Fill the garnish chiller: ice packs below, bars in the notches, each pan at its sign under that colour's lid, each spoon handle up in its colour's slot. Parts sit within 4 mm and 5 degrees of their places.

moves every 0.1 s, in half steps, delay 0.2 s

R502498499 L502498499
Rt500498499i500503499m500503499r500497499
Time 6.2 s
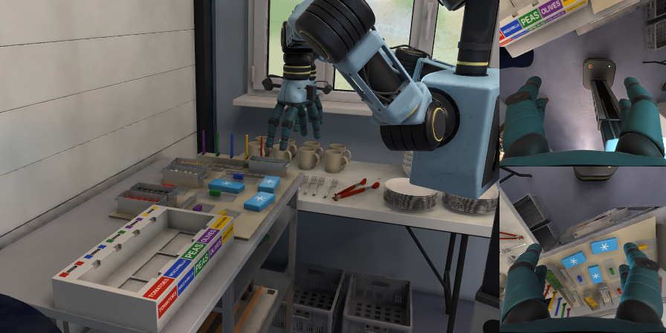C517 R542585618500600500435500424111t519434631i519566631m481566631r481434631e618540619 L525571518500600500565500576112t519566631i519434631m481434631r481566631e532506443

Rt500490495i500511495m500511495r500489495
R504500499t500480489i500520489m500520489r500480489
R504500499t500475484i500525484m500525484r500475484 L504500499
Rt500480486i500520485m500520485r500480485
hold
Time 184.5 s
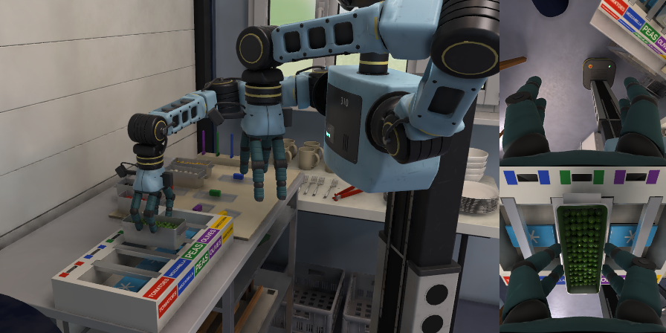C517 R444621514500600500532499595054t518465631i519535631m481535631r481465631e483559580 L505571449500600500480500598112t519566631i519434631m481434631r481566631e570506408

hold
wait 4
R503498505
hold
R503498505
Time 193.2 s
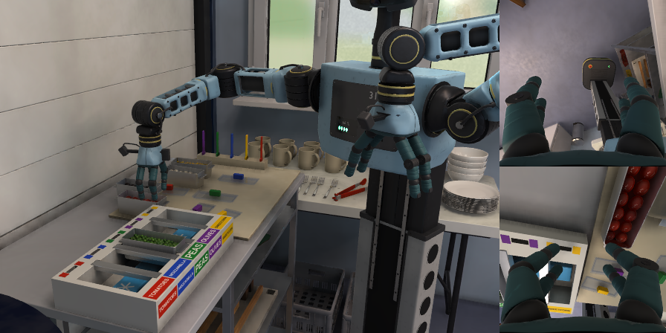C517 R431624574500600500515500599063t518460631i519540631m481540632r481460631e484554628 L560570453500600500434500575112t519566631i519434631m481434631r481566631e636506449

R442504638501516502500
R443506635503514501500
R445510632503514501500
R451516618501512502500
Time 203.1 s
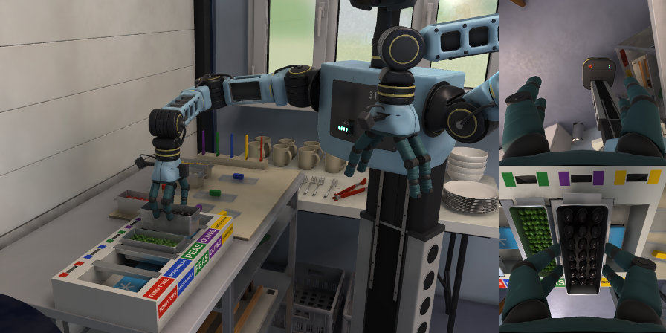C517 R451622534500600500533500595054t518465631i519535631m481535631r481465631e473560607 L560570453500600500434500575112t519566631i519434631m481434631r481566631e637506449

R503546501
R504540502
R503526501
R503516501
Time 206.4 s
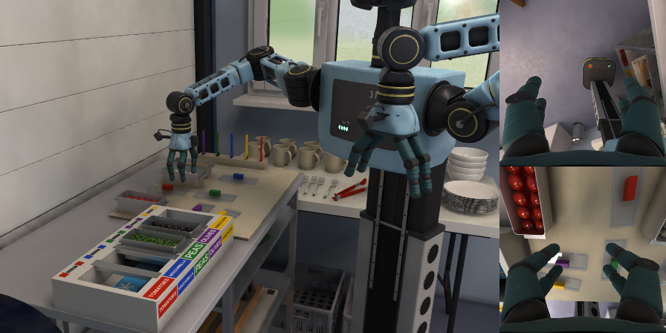C517 R448625614500600499527501596064t518460631i519540631m481540631r481460631e512543648 L560571453500600500434500575112t519566631i519434631m481434631r481566631e636506449

R499500649503496501500
R499500649
R498500647
R498502647501496502500
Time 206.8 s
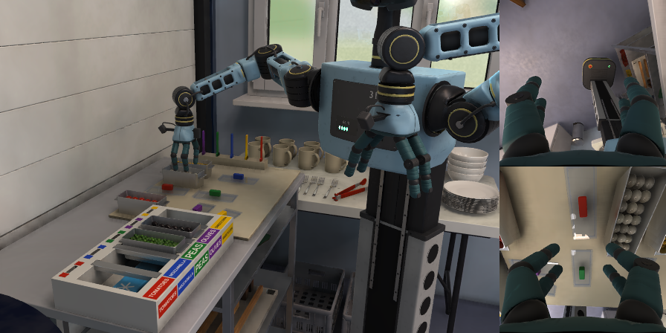C517 R447625638500600499526501596064t518460631i519540631m481540631r481460631e518542650 L560570453500600500434500575112t519566631i519434631m481434631r481566631e636506449

R499504644
R500510639e476532496
R499514623503498501500
R498520604
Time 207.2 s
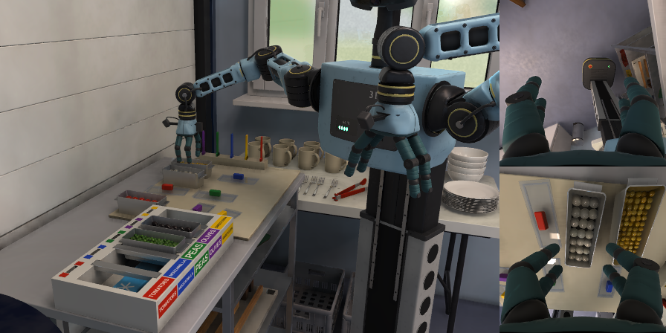C517 R447626661500600499524501597064t518460631i519540631m481540631r481460631e518544650 L560570453500600500434500575112t519566631i519434631m481434631r481566631e636506449

R499524575503498501500
R500526550
R500520526
hold
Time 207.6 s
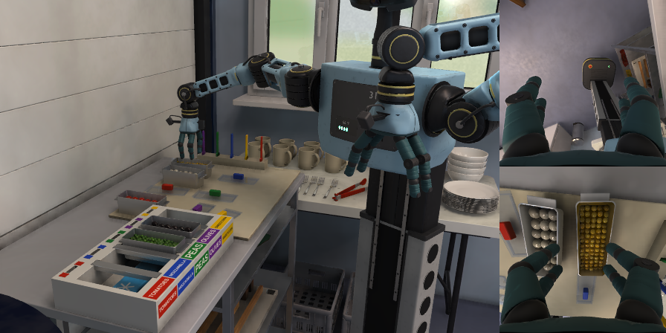C517 R446629679500600499523501597064t518460631i519540631m481540631r481460631e512549648 L560570453500600500434500575112t519566631i519434631m481434631r481566631e636506449

hold
hold
hold
hold
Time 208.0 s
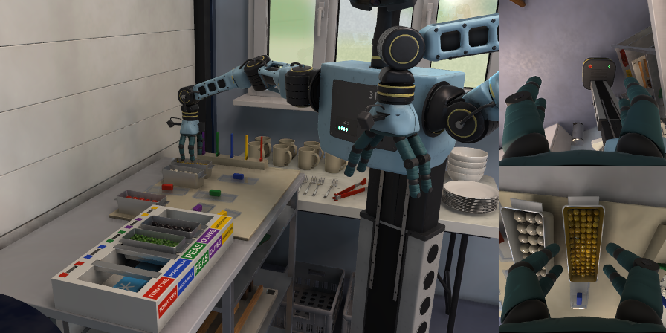C517 R446631682500600500523500597064t518460631i519540631m481540631r481460631e510551647 L560570453500600500434500575112t519566631i519434631m481434631r481566631e636506449

hold
hold
R502498499
hold
R503500498
hold
hold
R502498499
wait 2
R503498501
R504500502500502500500
R504502502
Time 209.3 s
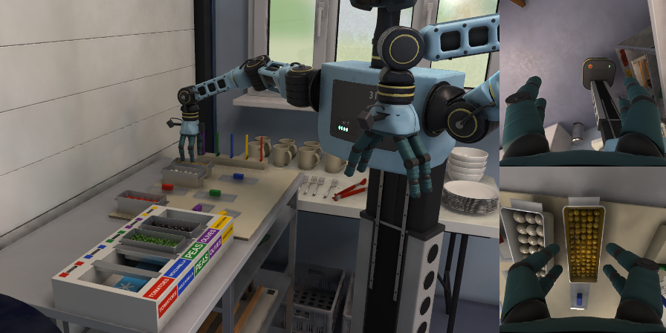C517 R446632682500600500523500597064t518460631i519540631m481540631r481460631e510551647 L560570453500600500434500575112t519566631i519434631m481434631r481566631e636506449

R503506501
R503514501
R502524499
R502532499
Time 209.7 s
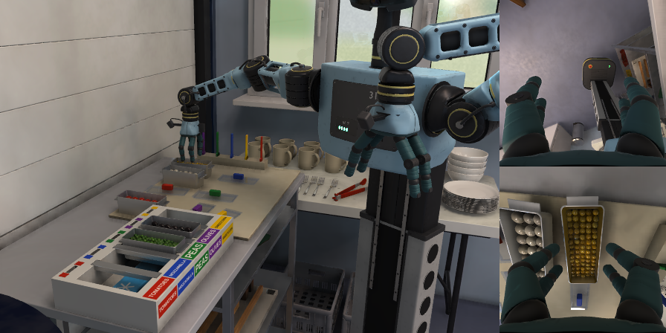C517 R446632683500600500524500597064t518460631i519540631m481540631r481460631e509551647 L560570453500600500434500575112t519566631i519434631m481434631r481566631e636506449

R502532499
R503524501
R503514501
hold
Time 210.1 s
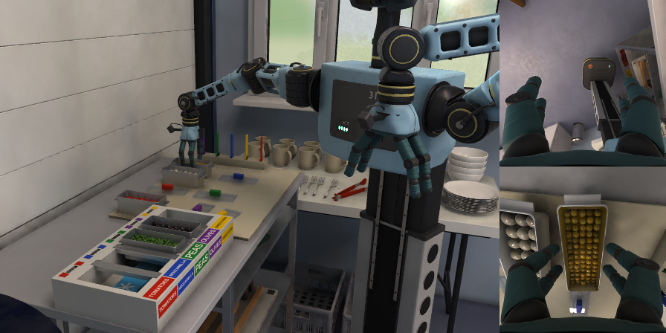C517 R446637682500600500524500597064t518460631i519540631m481540631r481460631e508553646 L560570453500600500434500575112t519566631i519434631m481434631r481566631e636506449

hold
hold
Rt500505500i500495500m500495500r500505500
hold
Rt500505500i500495500m500495500r500505500
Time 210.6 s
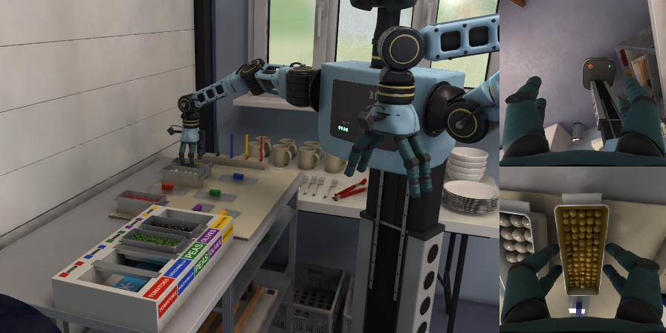C517 R446639683500600500524500597064t518460631i519540631m481540631r481460631e507554646 L560570453500600500434500575112t519566631i519434631m481434631r481566631e636506449

Rt500505499i500492499m500492499r500508499
Rt500517497i500474495m500474495r500525495
Rt500527492i500460486m500460486r500540486
Rt500525494i500463488m500463488r500537488
R502490499t500520495i500470491m500470491r500531491
R502484499t500515497i500476494m500476494r500524494
R503478498t500511498i500481496m500481496r500519496
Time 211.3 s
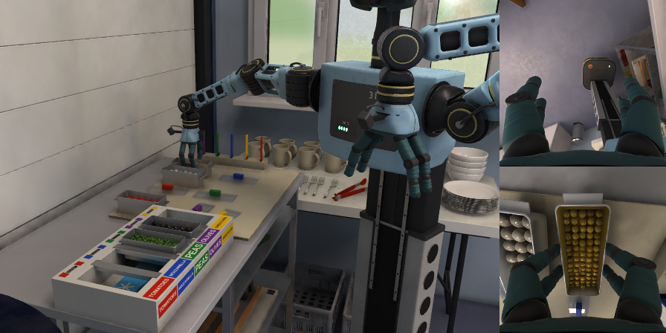C517 R446639683500600500524500597052t518466630i519535631m481535631r481466631e507554646 L560570453500600500434500575112t519566631i519434631m481434631r481566631e636506449

R504476499t500509499i500484497m500484497r500515497
R504480499t500508500i500486498m500486498r500513498
R502484499
Rt500509499r500514498
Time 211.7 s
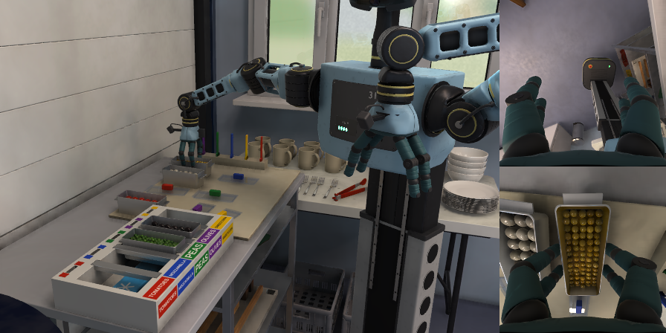C517 R446637683500600500524500597053t518465630i519535631m481535631r481465631e508553646 L560570453500600500434500575112t519566631i519434631m481434631r481566631e636506449

R502494499t500510498i500484497m500484497r500516497
hold
hold
R503472498
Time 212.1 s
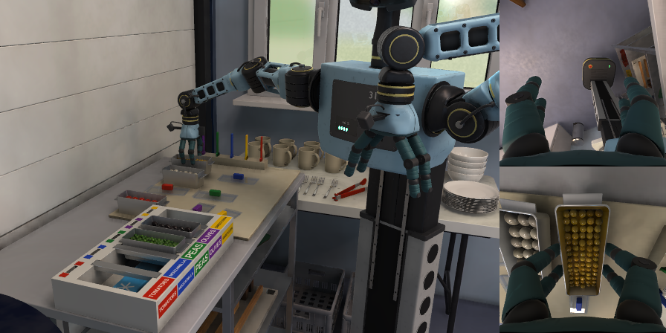C517 R446635683500600500524500597054t518465631i519535631m481535631r481465631e508552647 L560570453500600500434500575112t519566631i519434631m481434631r481566631e636506449

R504448495
R506418487
R508402468e544464516
R508416432500502500500e553460515
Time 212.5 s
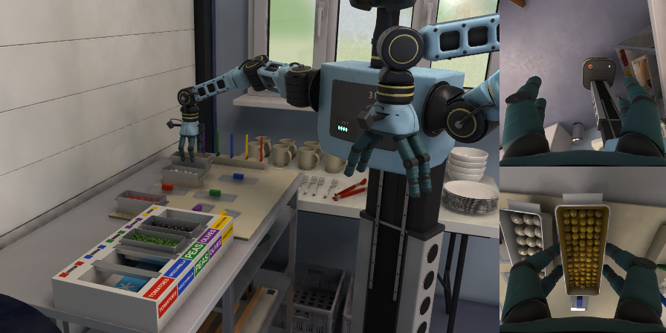C517 R446631682500600500524500597054t518465630i519535631m481535631r481465631e509551647 L560570453500600500434500575112t519566631i519434631m481434631r481566631e636506449

R510442395
R513468370500502500500
R513482355500502500500
R515488351
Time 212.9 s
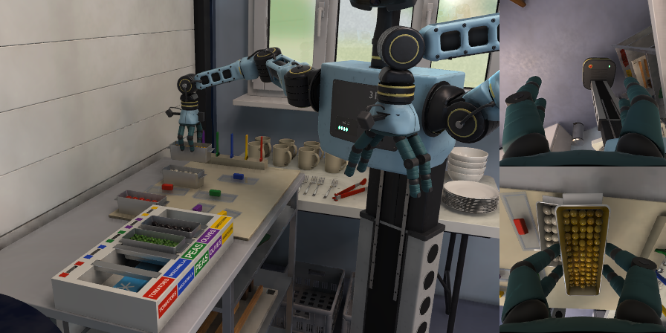C517 R447619672500600500525500597054t518465630i519535631m481535631r481465631e517545650 L560570453500600500434500575112t519566631i519434631m481434631r481566631e636506449

R516492349497504499500e514482500
R516494349e504490499
R516494349e493494497
R516494349497502499500e486500497
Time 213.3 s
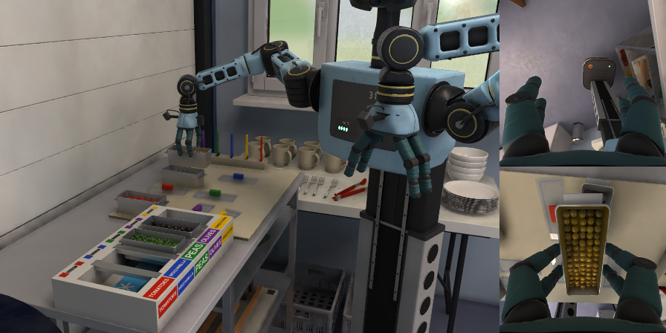C517 R449618649500600501526499597054t518465630i519535631m481535631r481465631e522539650 L560570453500600500434500575112t519566631i519434631m481434631r481566631e636506449

R516494349
R516494349497504499500
R517494350
R517492350
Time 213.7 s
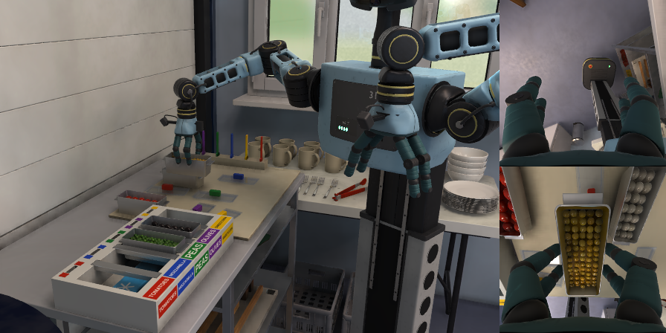C517 R450617625500600501527499596054t518465630i519535631m481535631r481465631e520539650 L560570453500600500434500575112t519566631i519434631m481434631r481566631e636506449

R517492350498502501500
R517492350498502501500
R517494350
R517494350499504498500
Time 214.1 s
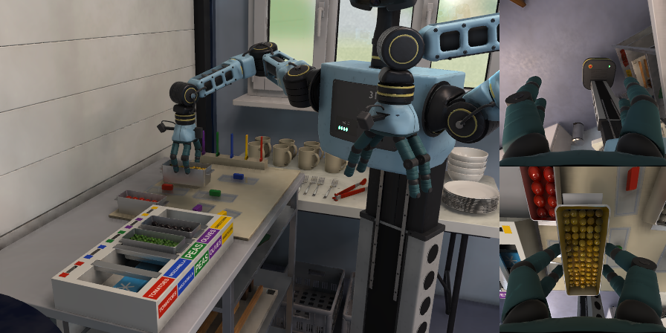C517 R452616602500600501529499596054t518465630i519535631m481535631r481465631e512540647 L560570453500600500434500575112t519566631i519434631m481434631r481566631e636506449

R518494352
R517496355
R516502360498502501500
R513508374
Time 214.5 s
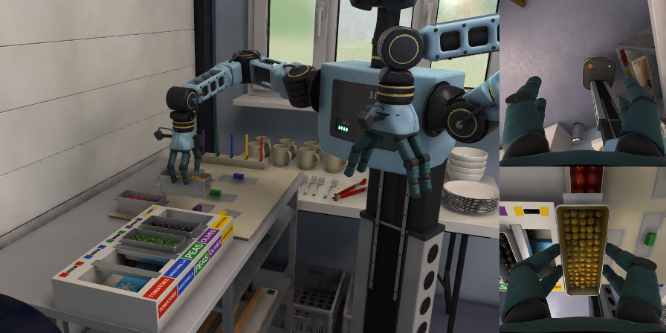C517 R454616578500600501530499595054t518465630i519535631m481535631r481465631e499545641 L560570453500600500434500575112t519566631i519434631m481434631r481566631e636506449

R514514393498502501500
R511520421
R508524447
R506518472
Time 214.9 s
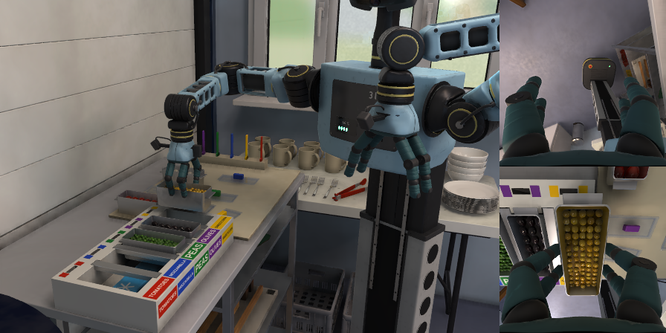C517 R456618559500600501531499595054t518465630i519535631m481535631r481465631e486553630 L560571453500600500434500575112t519566631i519434631m481434631r481566631e636506449

hold
hold
R503498498
hold
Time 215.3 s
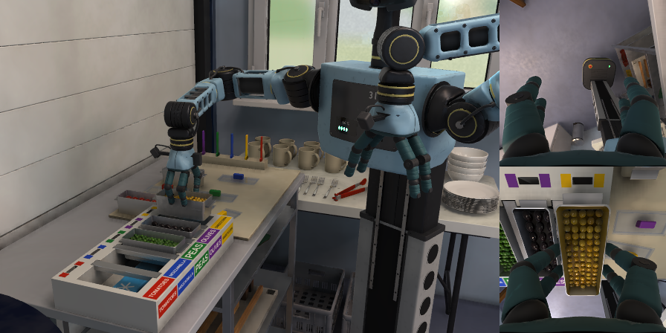C517 R457621554500600500531499595054t518465630i519535631m481535631r481465631e482557625 L560570453500600500434500575112t519566631i519434631m481434631r481566631e636506449

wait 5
R502496503
hold
hold
hold
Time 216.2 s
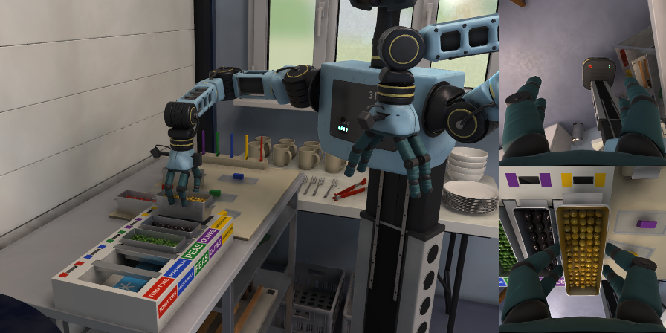C517 R457621554500600500531500595054t518465630i519535631m481535631r481465631e482557625 L560570453500600500434500575112t519566631i519434631m481434631r481566631e636506449

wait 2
R504500502
R504504502
R503514501
R503524501
R503538501
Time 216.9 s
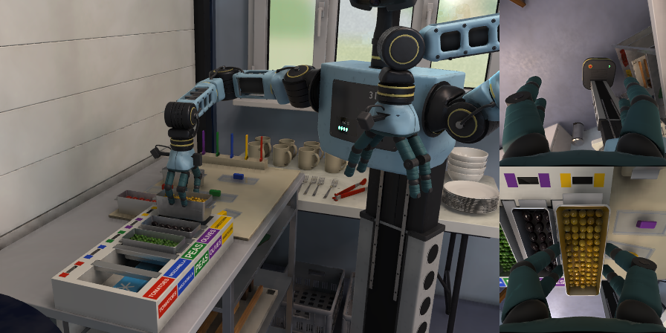C517 R457621554500600500531500595054t518465630i519535631m481535631r481465631e482557625 L560570453500600500434500575112t519566631i519434631m481434631r481566631e636506449

R503546501
R503546501
R504540499
R503528501
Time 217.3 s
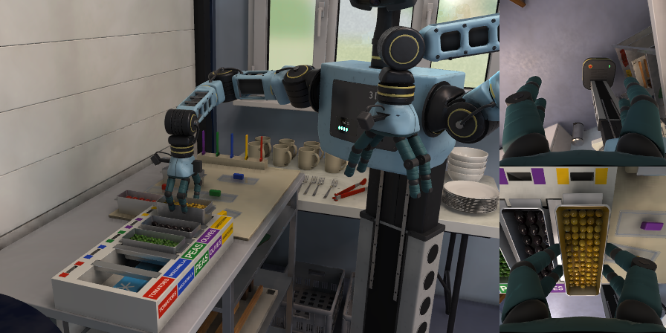C517 R457627554500600500532500595054t518465630i519535631m481535631r481465631e482558625 L560570453500600500434500575112t519566631i519434631m481434631r481566631e636506449

hold
R503506501
hold
hold
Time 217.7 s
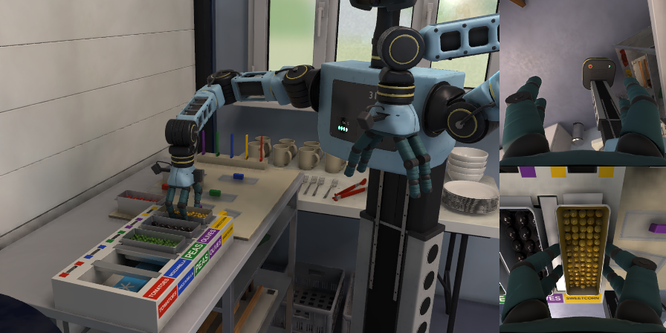C517 R457633554500600500532500595054t518465630i519535631m481535631r481465631e481559624 L560570453500600500434500575112t519566631i519434631m481434631r481566631e636506449

R503498501
hold
R503500501t500506500i500490499m500490499r500510499
R503498501t500501500i500498500m500498500r500502500
Rt500498500i500502500m500502500r500498500
Rt500497500i500504500m500504500r500497500
R501490502t500497500r500497500
R501468502
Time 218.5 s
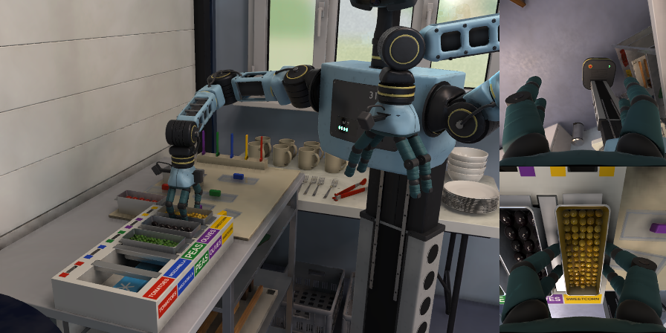C517 R457633554500600500531500595056t518464631i519537631m481536631r481464631e481559624 L560571453500600500434500575112t519566631i519434631m481434631r481566631e636506449

R500448514t500498500i500502500m500502500r500498500
R495446554500502500500
R490456598
R483472631500502500500r500499500
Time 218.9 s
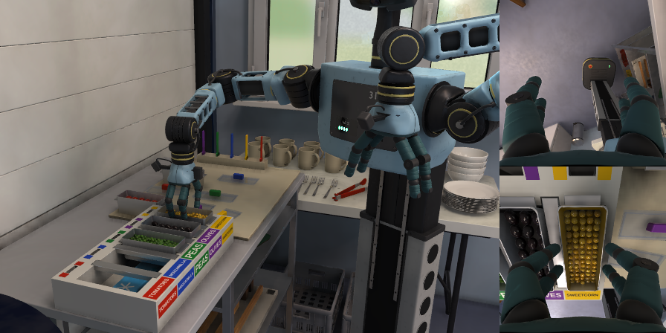C517 R457629554500600500531500595062t518461631i519539631m481539631r481461631e482558625 L560571453500600500434500575112t519566631i519434631m481434631r481566631e636506449

R481482646500502500500e582444578
R480490652500504500500e585450568
R480494652e582458556
R480496652e578460547
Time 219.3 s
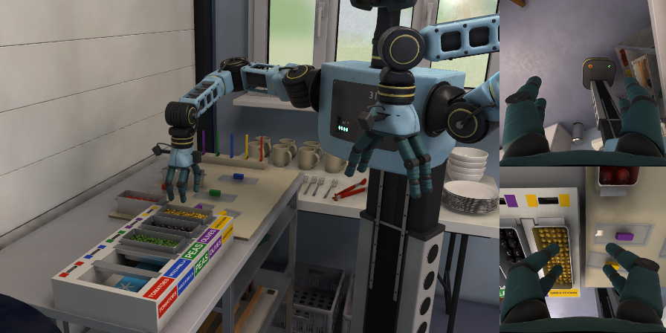C517 R454624571500600500532500595063t518460631i519540631m481540631r481460631e491549636 L560570453500600500434500575112t519566631i519434631m481434631r481566631e636506449

R481496653e572464537
R479496655501504502500e567468530
R481496653e559478524
R481496653
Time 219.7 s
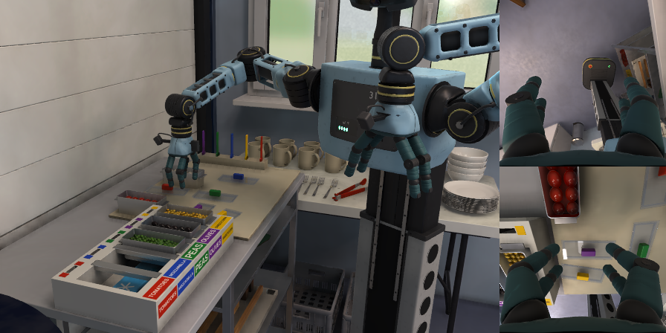C517 R451623595500600499534501594063t518460631i519540631m481540631r481460631e504543644 L560570453500600500434500575112t519566631i519434631m481434631r481566631e636506449

R481498653
R481502653502502499500
R481504653503504501500
R481510651
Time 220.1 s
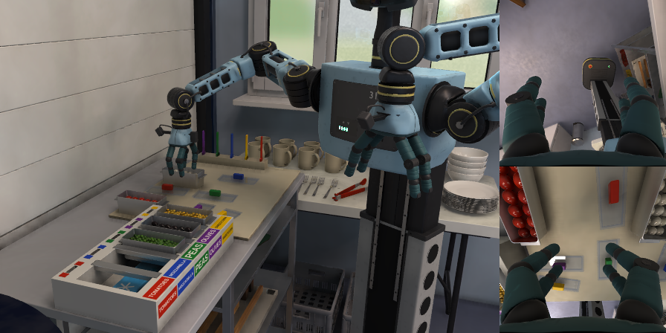C517 R447623620500600499535501594063t518460631i519540631m481540631r481460631e513540647 L560570453500600500434500575112t519566631i519434631m481434631r481566631e636506449

R481516644e497520502
R485524627501502502500e486526500
R487530604
R492534572
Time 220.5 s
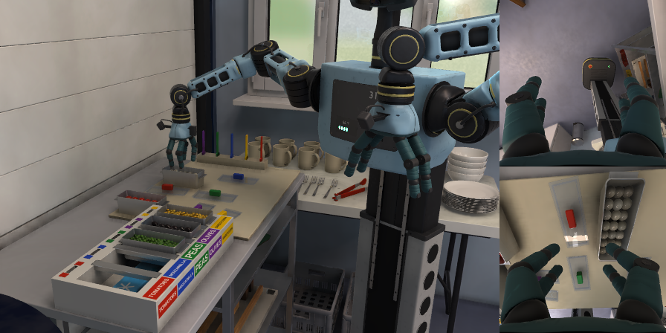C517 R443625644500600499537501593063t518460631i519540631m481540631r481460631e514540648 L560570453500600500434500575112t519566631i519434631m481434631r481566631e636506449

R495534544503502501500
hold
R501512509
hold
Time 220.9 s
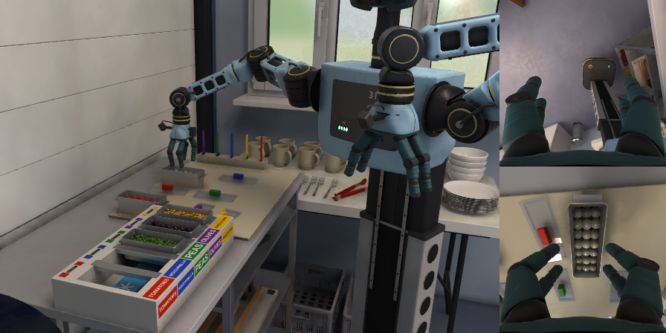C517 R441630658500600499538501593063t518460631i519540631m481540631r481460631e511544648 L560570453500600500434500575112t519566631i519434631m481434631r481566631e636506449

hold
hold
R502498499
hold
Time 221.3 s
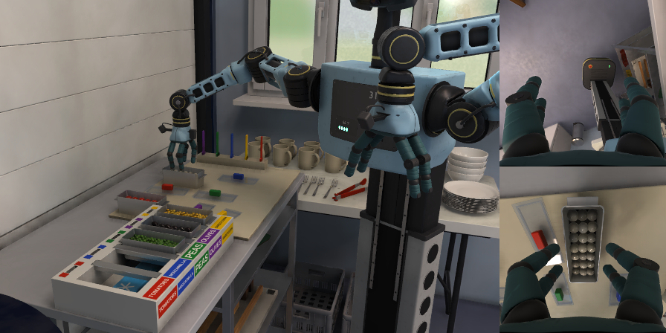C517 R441632659500600500538500592063t518460631i519540631m481540631r481460631e510544647 L560570453500600500434500575112t519566631i519434631m481434631r481566631e636506449

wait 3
R503500501
R503504501
R503514501
R504524499
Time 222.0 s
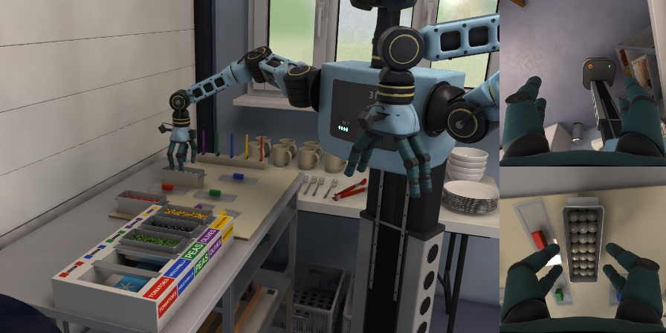C517 R441632659500600500538500592063t518460631i519540631m481540631r481460631e510544647 L560570453500600500434500575112t519566631i519434631m481434631r481566631e636506449

R504532499
R503534501500498500500
R503528501
hold
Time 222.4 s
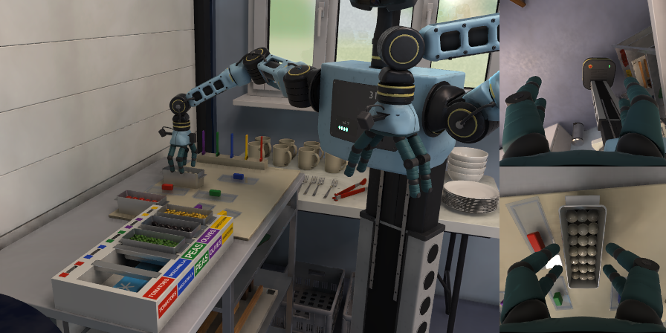C517 R441636659500600500538500592063t518460631i519540631m481540631r481460631e509545647 L560570453500600500434500575112t519566631i519434631m481434631r481566631e636506449

hold
hold
hold
Rt500505500i500495500m500495500r500505500
hold
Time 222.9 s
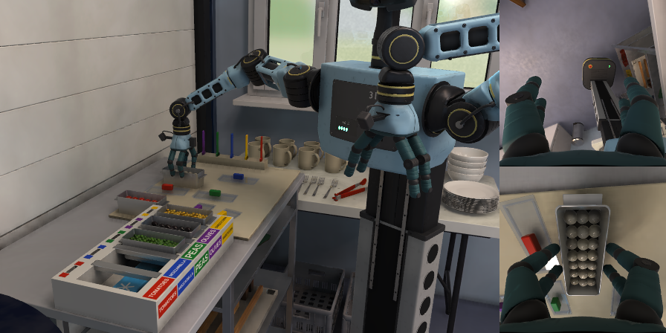C517 R441639659500600500537500593063t518460631i519540631m481540631r481460631e507547646 L560570453500600500434500575112t519566631i519434631m481434631r481566631e636506449

Rt500505500i500495500m500495500r500505500
Ri500496500m500496500r500504500
Rt500512498i500482497m500482497r500518497
Rt500520496i500469492m500469492r500531492
R504492499t500523495i500465490m500466490r500534490
R504478499t500519496i500471492m500471492r500529492
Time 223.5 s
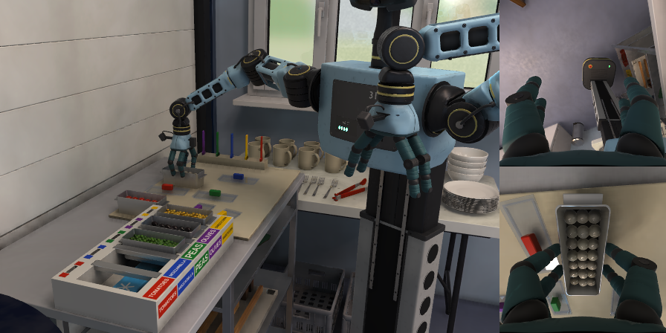C517 R441639659500600500537500593054t518465630i519536631m481535631r481465631e507547646 L560570453500600500434500575112t519566631i519434631m481434631r481566631e636506449

R503460501t500515498i500476495m500476495r500523495
R503442501t500512498i500480496m500480496r500519496
R502436499t500510499i500484497m500484497r500516497
R503440498t500509499i500485498m500485498r500514498
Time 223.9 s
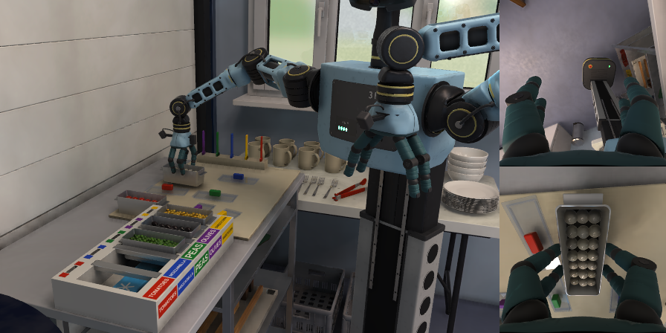C517 R441636659500600500537500593053t518466630i519535631m481535631r481466631e509546647 L560570453500600500434500575112t519566631i519434631m481434631r481566631e636506449

R504456499t500508499i500486498m500486498r500513498
R503472501
Rt500509499i500485498r500514498
Rm500484498r500515498
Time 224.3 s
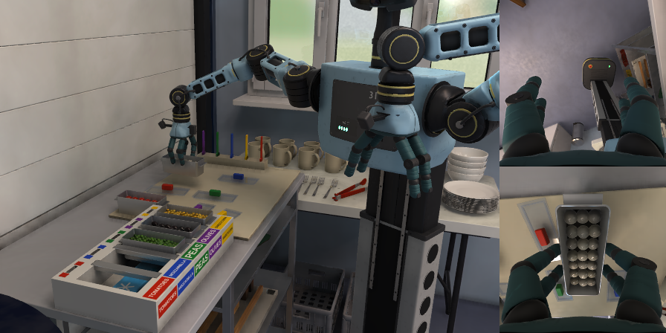C517 R442627659500600500537500593054t518465631i519536631m481535631r481465631e511543647 L560570453500600500434500575112t519566631i519434631m481434631r481566631e636506449

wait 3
R503498498
hold
hold
R503496498 B504502500
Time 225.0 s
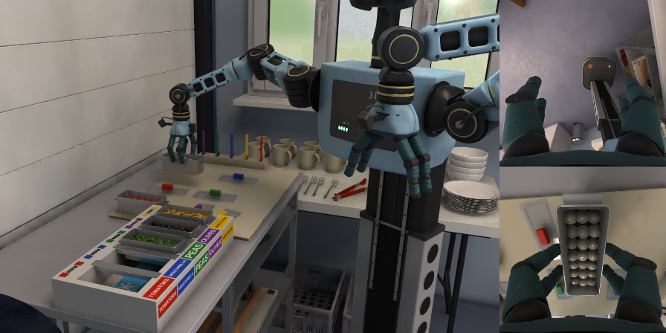C517 R441626659500600500537500593054t518465631i519536631m481535631r481465631e512542648 L560570453500600500434500575112t519566631i519434631m481434631r481566631e636506449

R503496498 B515508500
B529516500
B539522500
B542524500
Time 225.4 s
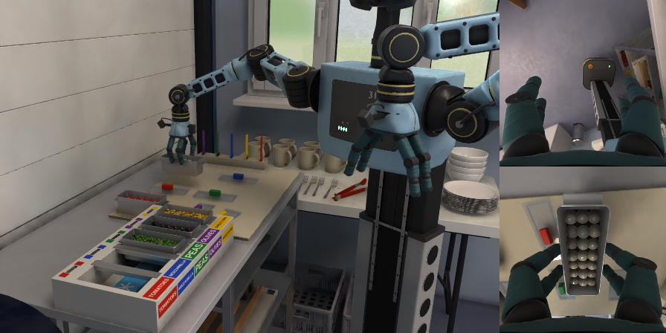C517 R441627656500600499537501593054t518465631i519536631m481535631r481465631e511542645 L560570451500600499434501575112t519566631i519434631m481434631r481566631e635506446

B537521500
B525514500
B510505500
hold
